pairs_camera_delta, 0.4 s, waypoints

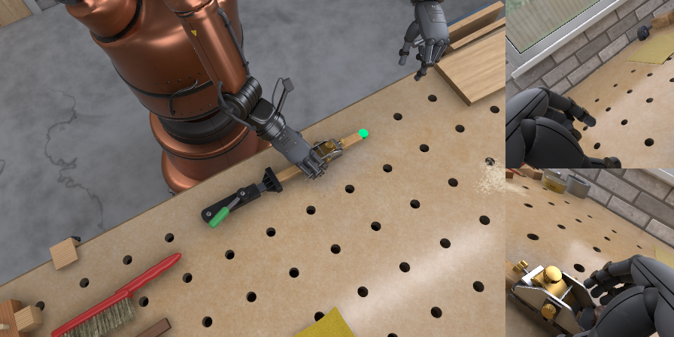R 132 -24 880, 51 29 81, 49 67 -55, 55, tips 12 4 104, 17 73 106, 3 71 105, -11 71 102. L 301 -192 769, -16 71 68, -30 -69 65, 26, tips 12 -13 104, 13 -66 105, 5 -37 62, -8 -34 56. Camera 826, -9 -42 -90

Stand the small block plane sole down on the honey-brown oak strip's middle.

R: position x=-9 y=-16 z=-36 grip=-2 thumb thumb_x=+0 thumb_y=+2 thumb_z=+0 index index_x=+0 index_y=-1 index_z=+0 middle middle_x=+0 middle_y=+1 middle_z=+0 ring ring_x=+0 ring_y=+1 ring_z=+0 | L: grip=-1 thumb thumb_x=+0 thumb_y=+0 thumb_z=+0 index index_x=+0 index_y=-1 index_z=+0 middle middle_x=+0 middle_y=+0 middle_z=-1 ring ring_x=+0 ring_y=+0 ring_z=+0
